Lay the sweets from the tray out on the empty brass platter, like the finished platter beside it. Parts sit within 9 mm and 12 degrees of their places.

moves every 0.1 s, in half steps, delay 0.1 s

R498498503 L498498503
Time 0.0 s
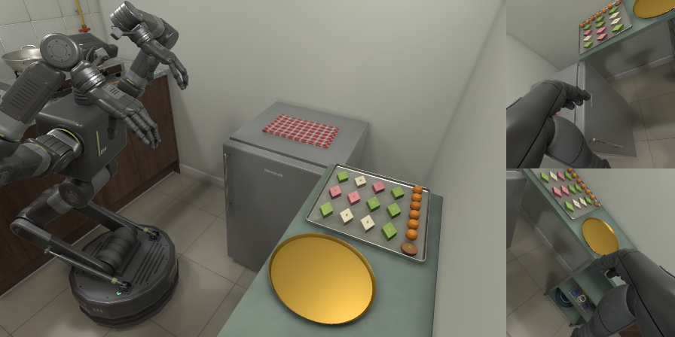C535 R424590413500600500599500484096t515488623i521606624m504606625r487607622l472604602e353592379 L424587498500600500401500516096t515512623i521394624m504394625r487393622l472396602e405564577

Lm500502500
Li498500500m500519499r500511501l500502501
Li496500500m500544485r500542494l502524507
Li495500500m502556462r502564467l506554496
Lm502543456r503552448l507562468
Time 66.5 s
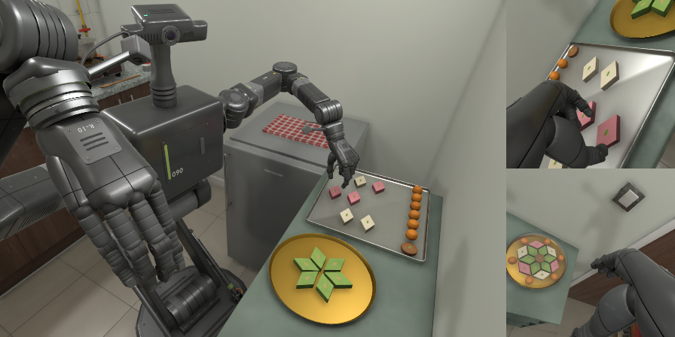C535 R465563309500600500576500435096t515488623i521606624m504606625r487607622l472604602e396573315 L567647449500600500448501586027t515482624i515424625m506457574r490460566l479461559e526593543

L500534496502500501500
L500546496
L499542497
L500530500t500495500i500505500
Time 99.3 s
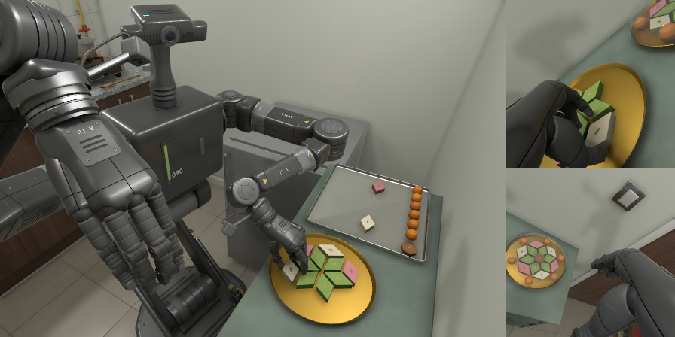C535 R465563309500600500576500435096t515488623i521606624m504606625r487607622l472604602e396573315 L522656370523597487416526547028t515483625i515423626m506457574r490458564l479461559e550603438

Lr500501501
hold
L501498503r500501501
L501490503
L498472503
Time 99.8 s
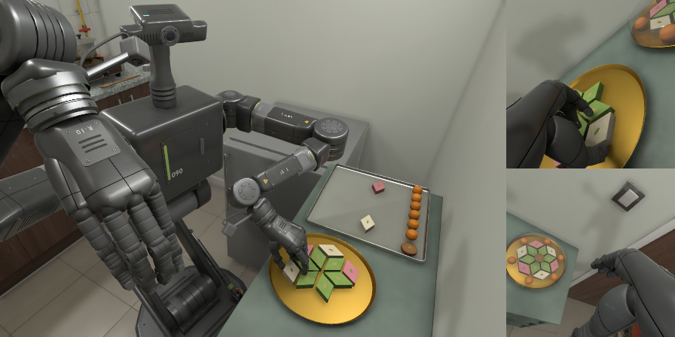C535 R465563309500600500576500435096t515488623i521606624m504606625r487607622l472604602e396573315 L522656369523597487416526547028t515483625i515423626m506457574r490459565l479461559e550603438

L499460509500498500500e502470501
L506456513501496503500e503452506
L522468526502492504500e512454523
L541482545502490504500e521474547
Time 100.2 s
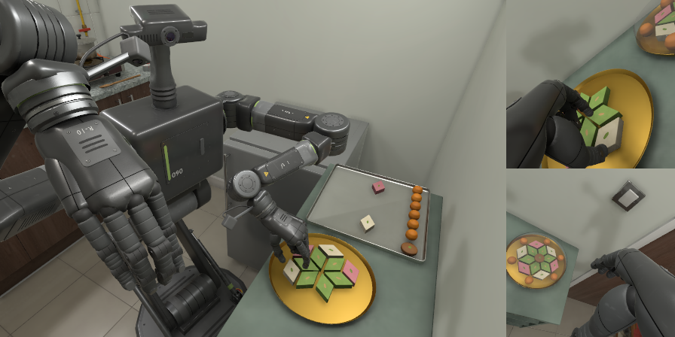C535 R465563309500600500576500435096t515488623i521606624m504606625r487607622l472604602e396573315 L523649370522597488415525546028t515483625i515423626m506457574r490459566l479461559e551597438

L558494564503488506500e531492574
L570498575503488506500e535496594
L576500581503488506500e530498603
L579498583501488505500e524496613
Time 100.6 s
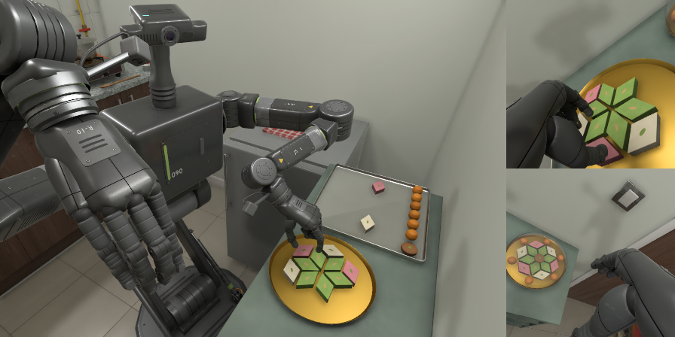C535 R465563309500600500576500435096t515488623i521606624m504606625r487607622l472604602e396573315 L533647382519598491411521540028t515483625i515423626m506457574r490459566l479461559e556594452

L577498582501486505500e517498614
L577496582501486505500e509498616
L577498582503488506500e500500616
L579498583503488506500
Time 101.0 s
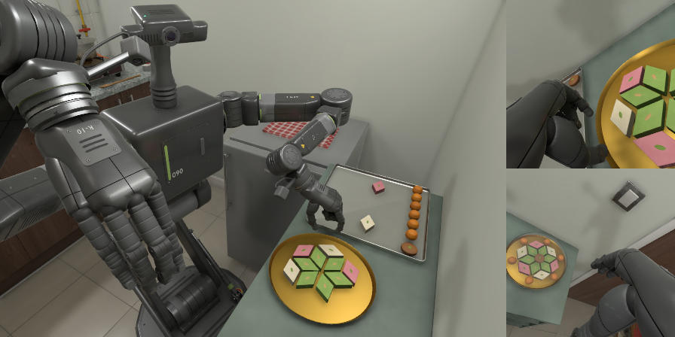C535 R465563309500600500576500435096t515488623i521606624m504606625r487607622l472604602e396574315 L549647398516599494407517532028t515483625i515423626m506457574r490459566l479461559e560593475

L577498582503488506500
L577500582501486505500
L577498582501486505500
L577498582501486505500
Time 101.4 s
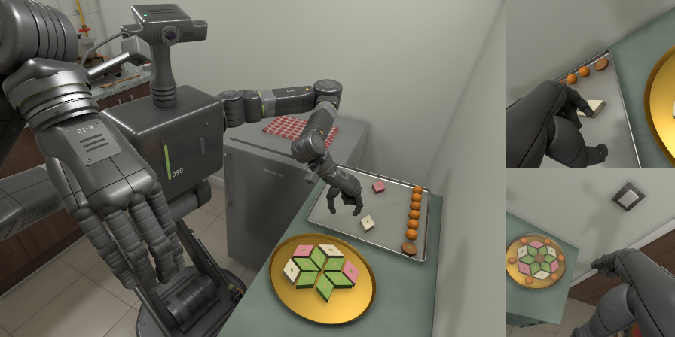C535 R465563309500600500576500435096t515488623i521606624m504606625r487607622l472604602e396573315 L565647415511599497404512524028t515483625i515423626m506457574r490459566l479461559e557594498

L577498582501488505500
L578498580501488505500
L578498580501488505500
L577498579500486507500
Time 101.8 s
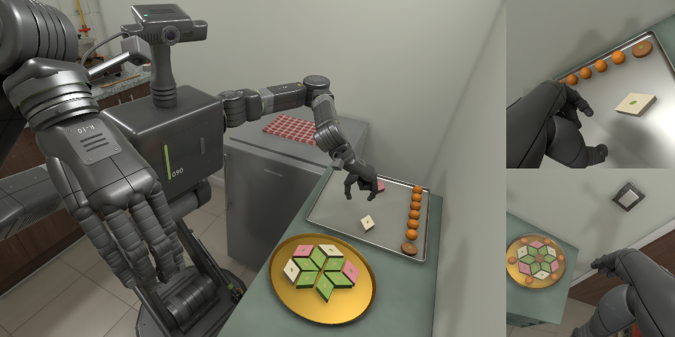C535 R465563309500600500576500435096t515488623i521606624m504606625r487607622l472604602e396573315 L581647431507600499401507515028t515483625i515423626m506457574r490459566l479461559e551596515

L577498582500486507500
L577498582501488505500
L571498573500490504500
L558498559500490504500
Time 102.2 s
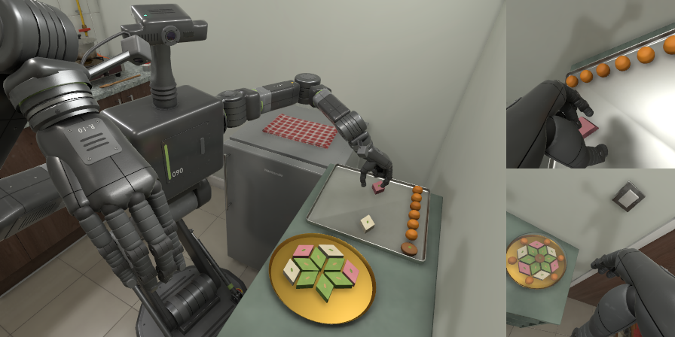C535 R465563309500600500576500435096t515488623i521606624m504606625r487607622l472604602e396573315 L597647448502600500400502506028t515483625i515423626m506457574r490459566l479461559e545598525

L540498542501492503500
hold
L502498504
L498498499
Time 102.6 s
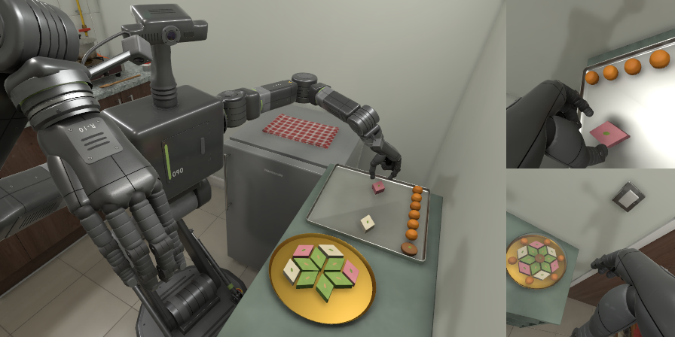C535 R465563309500600500576500435096t515488623i521606624m504606625r487607622l472604602e396573315 L606648457499600500400499501028t515483625i515423626m506457574r490459566l479461559e543598527

hold
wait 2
L498498499
L498498496
hold
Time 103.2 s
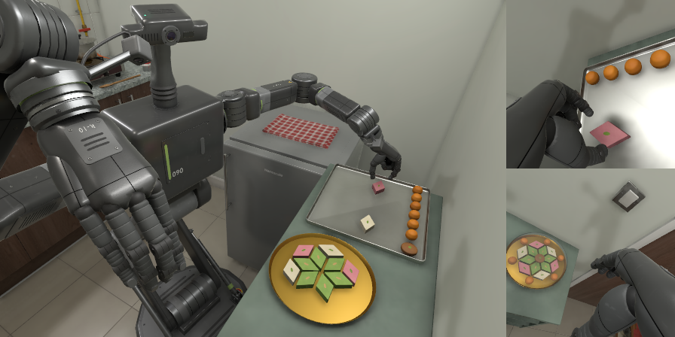C535 R465563309500600500576500435096t515488623i521606624m504606625r487607622l472604602e396573315 L606648457500600500400500501028t515483625i515423626m506457574r490459566l479461559e543598527

hold
hold
L497518501
L496540502
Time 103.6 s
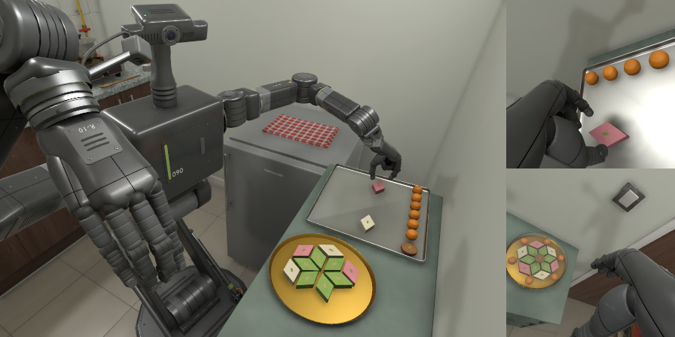C535 R465563309500600500576500435096t515488623i521606624m504606625r487607622l472604602e396573315 L606648456500600500400500501028t515483625i515423626m506457574r490459566l479461559e543598527

L496546502
L499536502t500497500i500505500
L500522500t500494500i500507500
L500510500i500507500
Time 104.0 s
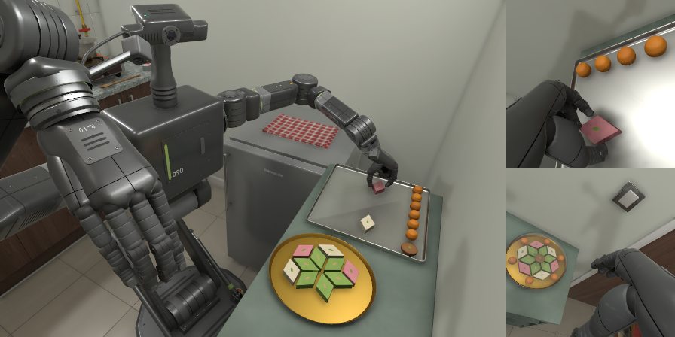C535 R465563309500600500576500435096t515488623i521606624m504606625r487607622l472604602e396573315 L605656457500600500400500501025t515481625i515425626m506457574r490459566l479461559e543599527

L498502499t500495500i500507500
Lt500500499i500503499
Lt500495499i500507498m500499499r500500499
Lt501494499i501508498m501500497r500500497l500500498
Li501506499l501500497
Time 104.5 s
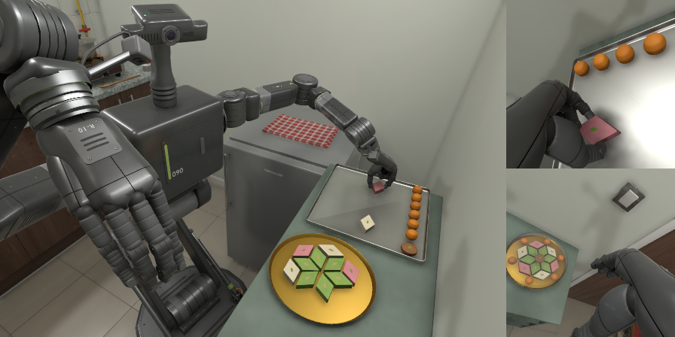C535 R465563309500600500576500435096t515488623i521606624m504606625r487607622l472604602e396573315 L606657457500600500400500501020t515478624i515431625m506457574r490459565l479461559e543600527

L498488499m500500497r500500497
L498472499m500500497r500500497l501499497
L496458495500504500500t500494499i500506499m500500497
L491450488500512500500
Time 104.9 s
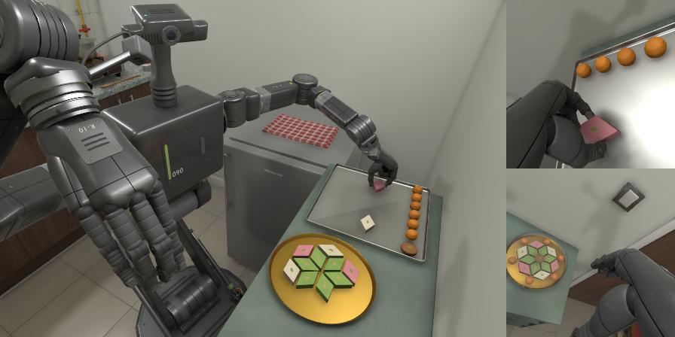C535 R465563309500600500576500435096t515488623i521606624m504606625r487607622l472604602e396573315 L605654456500600500400500501019t515478624i516430626m506457570r490459561l479461556e543599527

L479456472500522500500m500500497r499499498l500499499
L463472448500532500500e507490492
L449486424500536500500e514490483
L436494407500540500500e521490471
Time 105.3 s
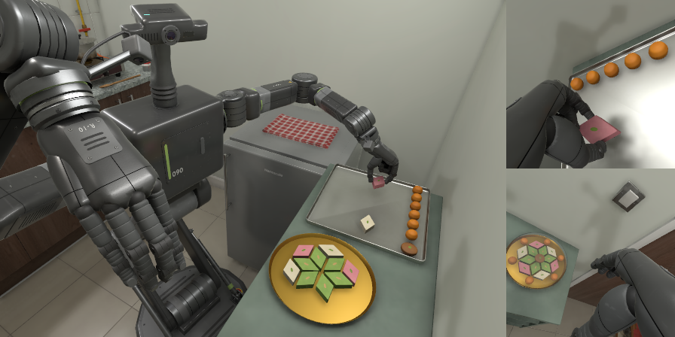C535 R465563309500600500576500435096t515488623i521606624m504606625r487607622l472604602e396573315 L600647449500600500402500519019t515478624i515430626m507457567r490459559l479459554e543598527

L430498402500540500500e525490464
L429498399500540500500e529492454
L431498400500538500500e531494446
L429498399500538500500e532494440
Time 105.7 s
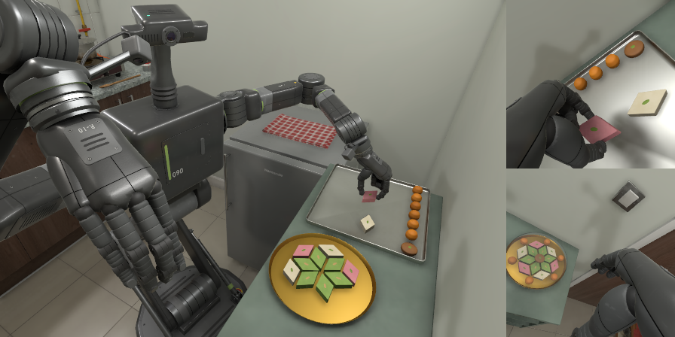C535 R465563309500600500576500435096t515488623i521606624m504606625r487607622l472604602e396573315 L587647429500600501411500545019t515478624i515430626m507457566r490459559l479459554e548596519

L431498400497538501500e530492436
L430498402499538502500
L430498402500538500500
L430498402500540500500
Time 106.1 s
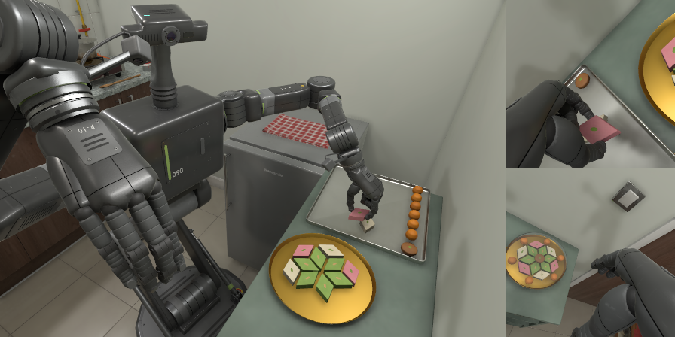C535 R465563309500600500576500435096t515488623i521606624m504606625r487607622l472604602e396573315 L572647409500600501426499567019t515478624i515430626m507457566r490459559l479459554e555595506

L430498402497538501500e520494417
L432498403497538501500e516494412
L432498403498538499500e512494408
L430498402500540500500e508498403
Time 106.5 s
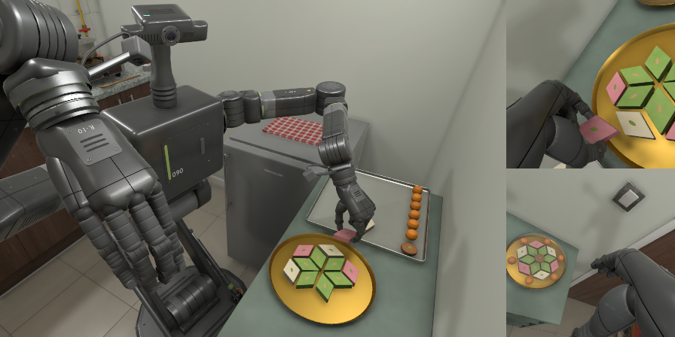C535 R465563309500600500576500435096t515488623i521606624m504606625r487607622l472604602e396573315 L558647388500600500447500585019t515478624i515430626m507457566r490459559l479459554e559593489

L430498402500540500500e502498404
L430498402499538502500e496500403
L432496403497538501500e489498403
L430496402497538501500
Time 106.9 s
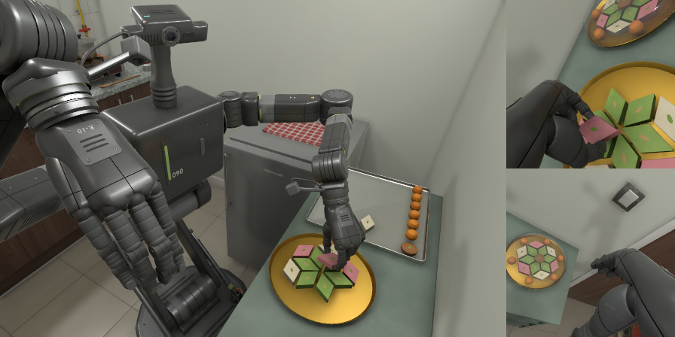C535 R465563309500600500576500435096t515488623i521606624m504606625r487607622l472604602e396573315 L544647368500600501472499596019t515478624i515430626m507457566r490459559l479459554e560593469

L436500410498536499500
L447512428500530500500
L465514452498520499500
L484506479497508501500
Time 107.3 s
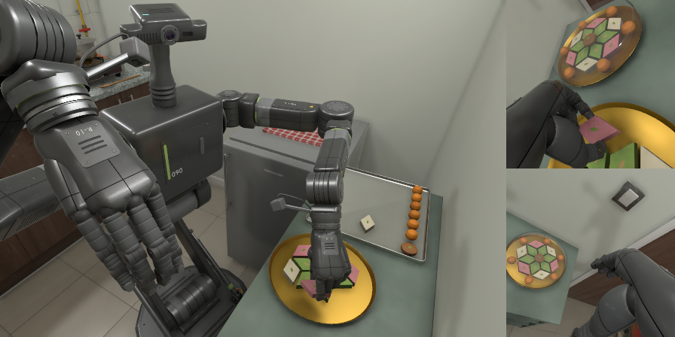C535 R465564308500600500576500435096t515488623i521606624m504606625r487607622l472604602e396573315 L532649350500600501495499600019t515478624i515430626m507457566r490459559l479459554e556594451

hold
hold
L500498504
hold
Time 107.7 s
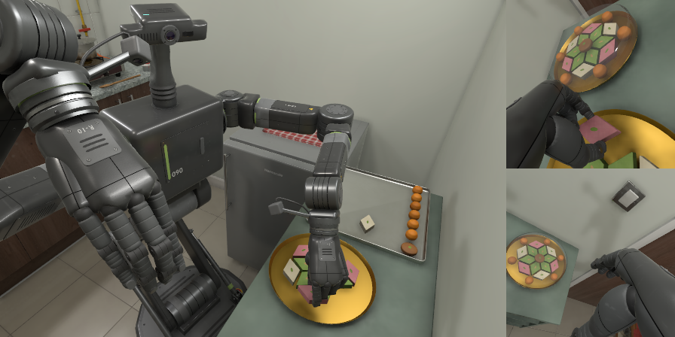C535 R465563309500600500576500435096t515488623i521606624m504606625r487607622l472604602e396573315 L531649349500600500497500600019t515478624i515430626m507457566r490459559l479459554e555596448

hold
L500498504
L501498505
hold
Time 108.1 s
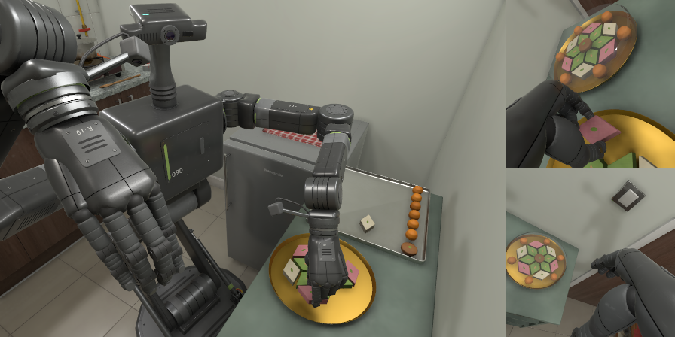C535 R465563309500600500576500435096t515488623i521606624m504606625r487607622l472604602e396573315 L531649349500600500497500600019t515478624i515430626m507457566r490459559l479459554e555596448

hold
hold
L503516502500504500500
L505536503501506498500
L505540503
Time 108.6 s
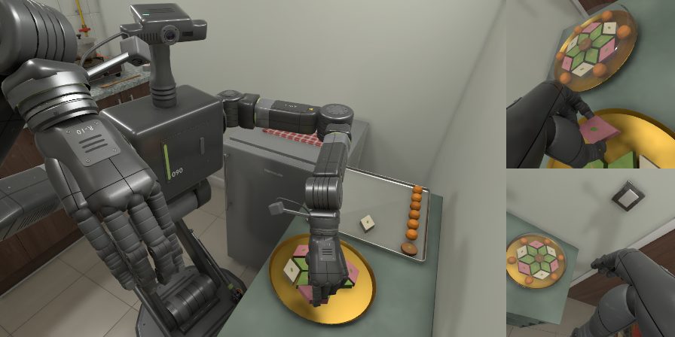C535 R465563309500600500576500435096t515488623i521606624m504606625r487607622l472604602e396573315 L531650349500600500498500600019t515478624i515430626m507457566r490459559l479459554e555597448

L501528503500502500500t500495499i501505499m500499500
L499514502t500498500i500502500m500499500e499502497
L498506503t500501500i500499500m500501500
L501500503t500501500m500501500
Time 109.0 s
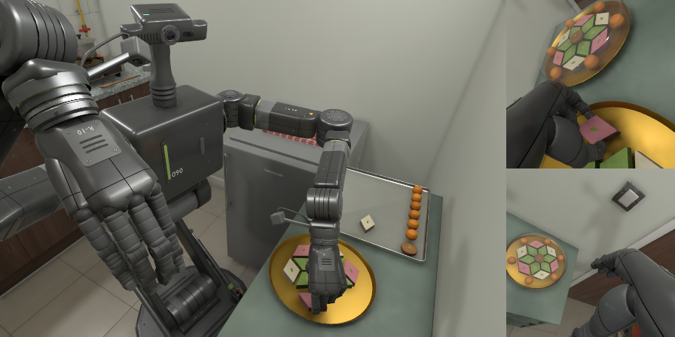C535 R465563309500600500576500435096t515488623i521606624m504606625r487607622l472604602e396573315 L532657349500600501500499600020t515478624i515430626m507456566r490459559l479459554e555600448

L501500503501500498500t500502500i500498500
L503496499514500499500t500503500i500497500
L500490496528500500500t500505500i500494500m500500501r500500501l500500501
L498488496535500499500t500503500i500495500m500500504r500501503l500501502
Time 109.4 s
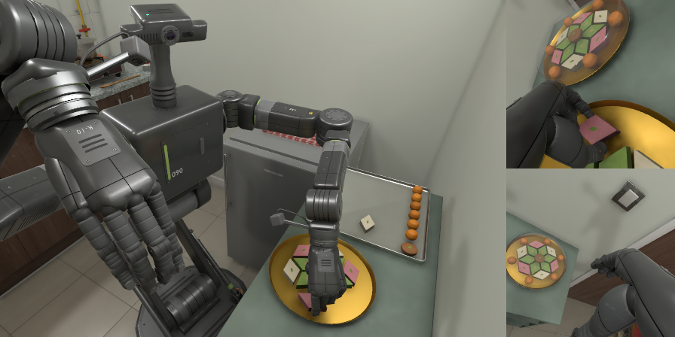C535 R465563309500600500576500435096t515488623i521606624m504606625r487607622l472604602e396573315 L532658349501600504500496600023t515480625i515428626m507457566r490459559l479459554e554599446

L497490501534500501500i500497500m500500506r500501505l500501504
L497492512522500501500m500499506r500501505
L498492524r500501503l501501503
L500496528i500501500r500500502l500500502
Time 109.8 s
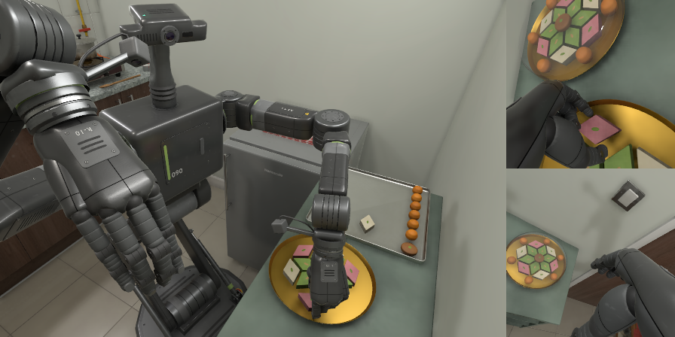C535 R465564308500600500576500435096t515488623i521606624m504606625r487607622l472604602e396573315 L532656349500597526500474597028t515483625i515423626m507457572r490460564l478461558e550595437

L502498524m500500501
Ll500500501
hold
Lt500499500
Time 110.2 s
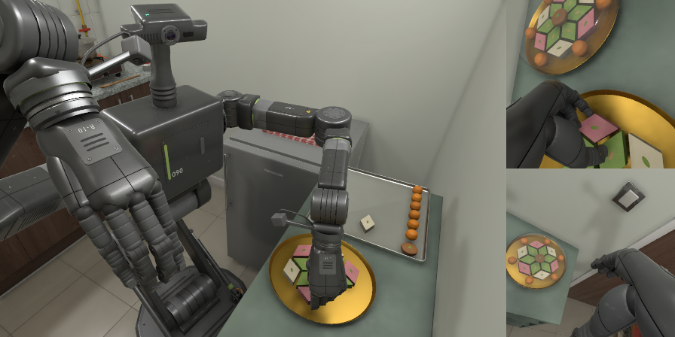C535 R465563309500600500576500435096t515488623i521606624m504606625r487607622l472604602e396573315 L532656354500597526500474597028t515483625i515424626m507456574r490460566l478461559e552595440

L498498503
hold
hold
hold
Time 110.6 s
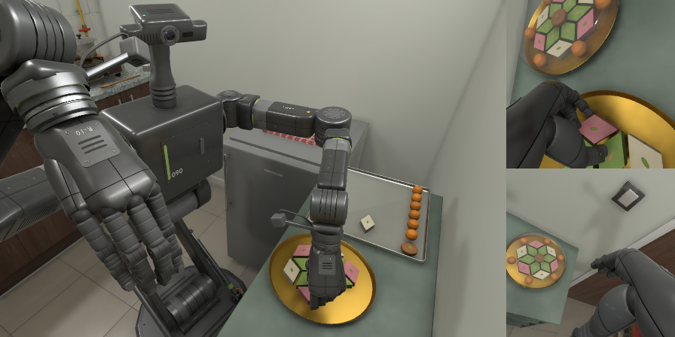C535 R465563309500600500576500435096t515488623i521606624m504606625r487607622l472604602e396573315 L532656353500597526500474597027t515483625i515424626m507456574r490460566l478461560e552595440

L500480500
L501464498
L506454506498494499500
L514460520496490500500e509474524
